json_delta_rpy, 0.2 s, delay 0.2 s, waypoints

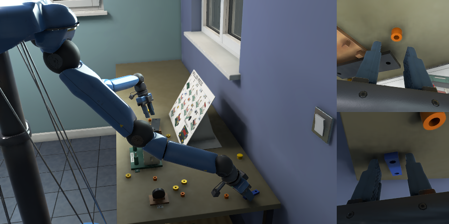R 653 -495 21, 58 3 -82, -6 100 -1, 39. L 611 342 47, 15 -31 -94, 90 44 1, 36. Base. Camera -76 -1279 868, 41 81 -42, 89 -46 -3

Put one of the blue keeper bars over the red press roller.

{"right": {"position": {"x": -0.9, "y": 0.7, "z": -0.3}, "rotation": {"roll": 0.5, "pitch": 0.4, "yaw": -0.5}, "grip": 0.13}, "left": {"position": {"x": -0.1, "y": 0.1, "z": -0.1}, "rotation": {"roll": 0.1, "pitch": 0.3, "yaw": -0.5}}, "base": {"forward": 0.0, "left": 0.1, "turn_left": 0.0}}
